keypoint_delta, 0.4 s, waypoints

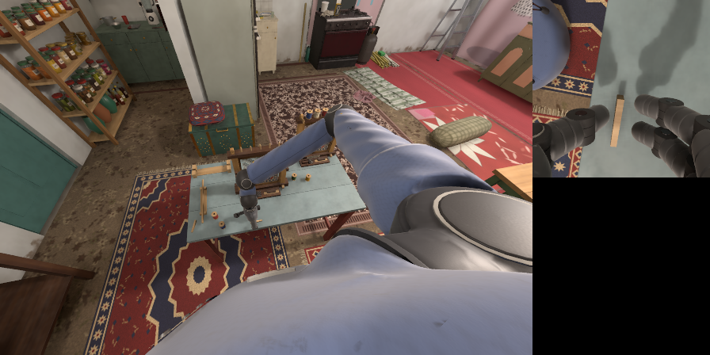R -82 948 399, -1 100 5, -34 -6 94, 23, tips 0 -24 177, 15 23 178, -15 22 178. Base. Head -23 53. Camera 995, 0 81 59, 100 0 0

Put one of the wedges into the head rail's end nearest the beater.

R502527500498499505501500496t500500500i500500499m500500500 B500500500 E500500
